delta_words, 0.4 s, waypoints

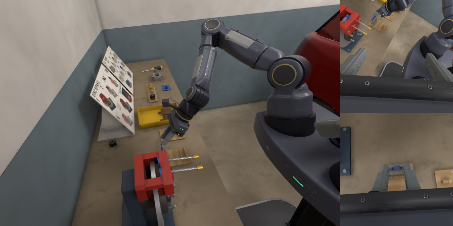R -60 518 580, -61 79 -9, -16 0 99, 26. L 229 140 206, -25 63 74, 83 -24 49, 110. Base. Camera 1400, -4 56 83, 100 7 0

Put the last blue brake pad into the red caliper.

R left 13 down 27 near 3 ccw 1 L right 0 tipaway 0
